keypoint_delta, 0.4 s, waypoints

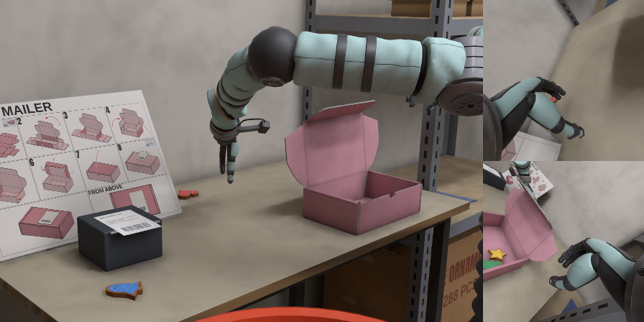R 434 241 1513, -22 98 0, -90 -20 39, 29, tips 13 18 104, 18 60 105, 3 60 105. L -24 379 1375, 0 100 0, 12 0 -99, 68, tips 12 1 104, 18 -79 105, 3 -80 105. Base. Camera 471, 0 25 97, 100 -1 0

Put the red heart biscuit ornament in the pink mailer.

R500500500504501499496500502t500500500i500500500m500500500 L482506523495501496501500506t500500500i500500500m500499500 B500500500
